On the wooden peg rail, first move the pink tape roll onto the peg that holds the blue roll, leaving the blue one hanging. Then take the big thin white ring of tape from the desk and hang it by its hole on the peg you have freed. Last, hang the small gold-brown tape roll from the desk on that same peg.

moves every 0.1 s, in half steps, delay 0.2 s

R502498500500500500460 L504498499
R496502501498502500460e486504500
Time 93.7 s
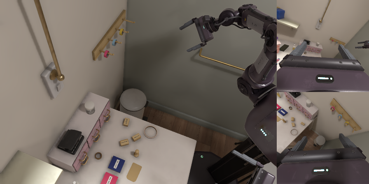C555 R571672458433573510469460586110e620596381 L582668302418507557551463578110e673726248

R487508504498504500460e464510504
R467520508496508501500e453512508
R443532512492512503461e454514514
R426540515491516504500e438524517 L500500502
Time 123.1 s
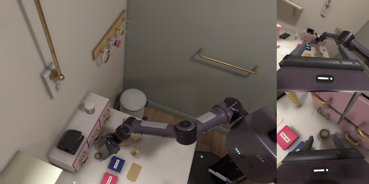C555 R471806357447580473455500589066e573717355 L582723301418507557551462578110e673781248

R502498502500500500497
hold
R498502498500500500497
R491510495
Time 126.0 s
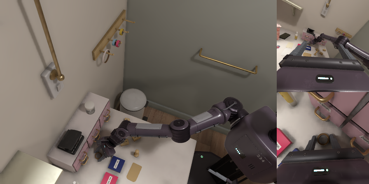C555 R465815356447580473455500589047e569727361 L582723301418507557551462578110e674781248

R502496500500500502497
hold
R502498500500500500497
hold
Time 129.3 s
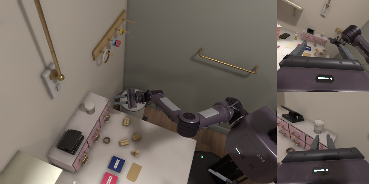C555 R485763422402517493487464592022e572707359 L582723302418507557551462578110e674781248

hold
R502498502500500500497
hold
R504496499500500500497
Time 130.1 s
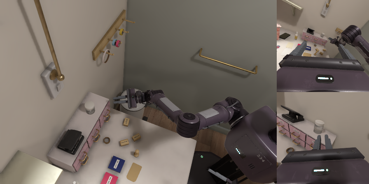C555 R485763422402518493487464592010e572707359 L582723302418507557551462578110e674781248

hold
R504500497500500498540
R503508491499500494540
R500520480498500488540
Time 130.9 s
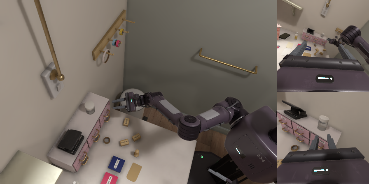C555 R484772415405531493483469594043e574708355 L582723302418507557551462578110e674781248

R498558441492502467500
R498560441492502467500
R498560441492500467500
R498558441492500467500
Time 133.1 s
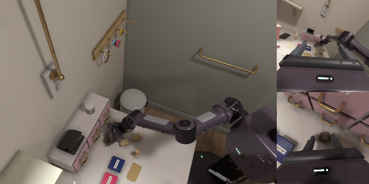C555 R477812381444581485475500597056e572718356 L582723301418507557551462578110e674781248

hold
hold
hold
R502498500500500500497
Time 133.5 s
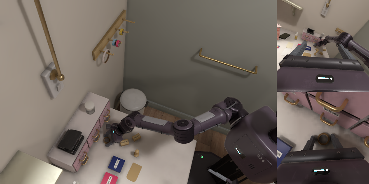C555 R475815380443581485475500597056e571720357 L582723301418507557551462578110e674781248

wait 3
R502498502500500500497
hold
R502498500500500500497
hold
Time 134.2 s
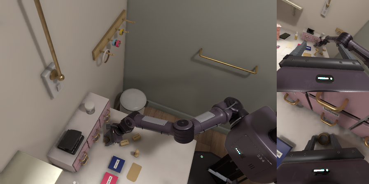C555 R475815381443581485475500597050e571720358 L582723301418507557551462578110e674781248

R502498500500500500497
hold
R502498502500500500497
hold
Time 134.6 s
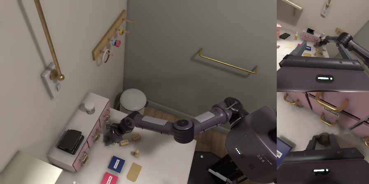C555 R475815380444581485475500597044e571720358 L582723301418507557551462578110e674781248

R504498499500500500497
hold
R502494500
R502482500500502502500
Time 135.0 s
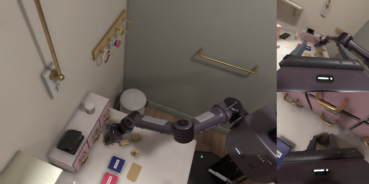C555 R475815381444581485475500597040e571720358 L582723302418507557551462578110e674781248

R503464504501502504500
R503442508501502508500
R505428519502502514500
R508426545504504524500
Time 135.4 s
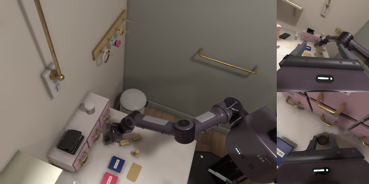C555 R475811381442581486476500597040e572718356 L582723302418507557551462578110e674781248

R510432567506506532500e516472485
R514436577504508534500
R514438579504508536500
R514436579506508535500
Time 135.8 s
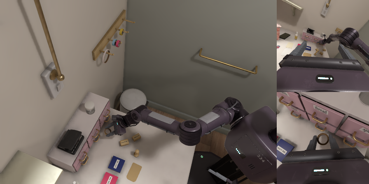C555 R477796390429570490480493598040e576711352 L582723301418507557551462578110e674781248

R514436579504508536500
R514434579505508538500
R516436580506508535500
R516436580506508535500
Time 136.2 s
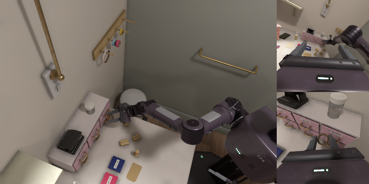C555 R480782407413549497488485598040e576707352 L582723301418507557551462578110e674781248

R516436578505508538500
R518436578504508536500e481462562
R520434580504508536500
R520434580504508536500
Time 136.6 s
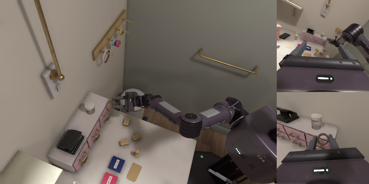C555 R483768425403523504499479598040e573703359 L582723301418507557551462578110e674781248

R520434578504508536500
R520434578505508538500
R522434577507508537500
R522432579506508535500
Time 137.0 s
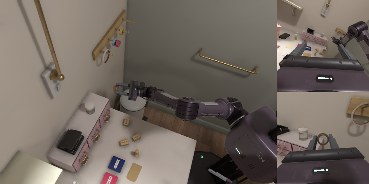C555 R488753444401493511513477596040e570693381 L582723302418507557551462578110e674781248

R524432577504508536500
R523432575505508538500
R516434570504508536500
R499434561506506533500
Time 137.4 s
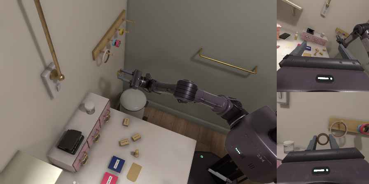C555 R492740459406469516524477594040e570690396 L582723302418507557551462578110e674781248

R484438546505506528500
R480454524503504518500
R483470509502502510500
R492486501501502506500
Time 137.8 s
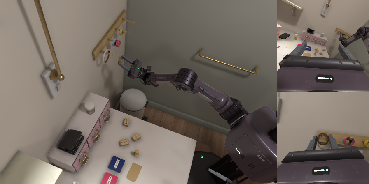C555 R491727473417447519534480592040e573690411 L582723302418507557551463578110e674781248

hold
R504498499
hold
hold
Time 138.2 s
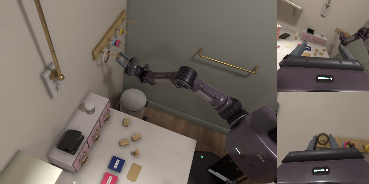C555 R489723474421442519536481591040e573691414 L582723302418507557551462578110e674781248

hold
R504498497
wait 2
R492496501
R479496506
R464498514
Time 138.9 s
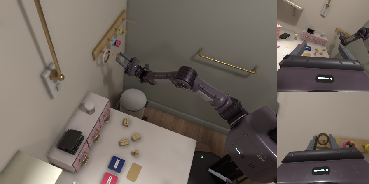C555 R489723474421442519536481592040e573691414 L582723302418507557551462578110e674781248

R456498518
R458500516
R466504514
R479510508
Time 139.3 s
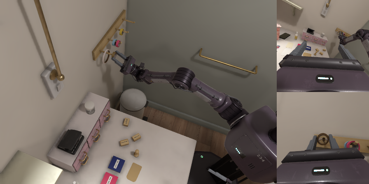C555 R480723477421442519536481592040e571698416 L582723302418507557551462578110e674781248

R492514503
R498508500
R502500500
hold
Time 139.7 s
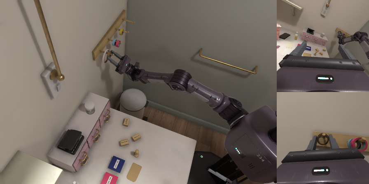C555 R475726479421442519536481592040e570702418 L582723302418507557551462578110e674781248

hold
R504498499498500500521
hold
R504498499500500500500
hold
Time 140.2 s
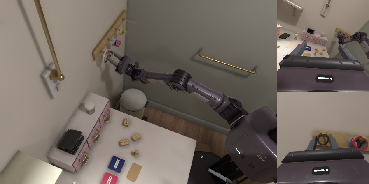C555 R475726479421442520536482592040e570702418 L582723302418507557551462578110e674781248

hold
hold
R509496496500500500519
R519498493
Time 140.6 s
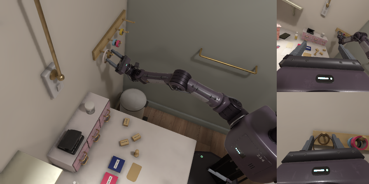C555 R475726479421442520536482592061e570703418 L582723302418507557551462578110e674781248

R538498485
R559500477
R570500473
R574500473
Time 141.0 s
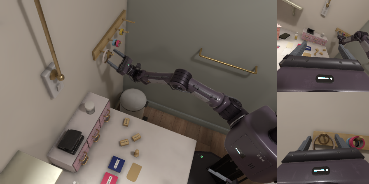C555 R479727478420443520536482592080e571699417 L582723302418507557551462578110e674781248

R565500476
R546500484
R527500491
hold
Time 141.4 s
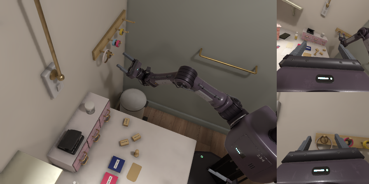C555 R494727472420443520536482592080e574690414 L582723302418507557551462578110e674781248

hold
hold
hold
hold
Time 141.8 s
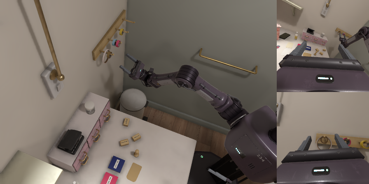C555 R496728471420443520536482592080e574689414 L582723302418507557551462578110e674781248

hold
hold
hold
hold
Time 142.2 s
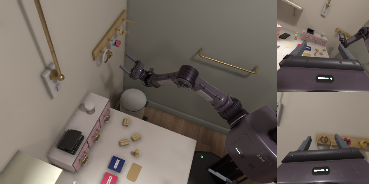C555 R496728471421443520536482592080e574689414 L582723302418507557551462578110e674781248

hold
hold
hold
hold
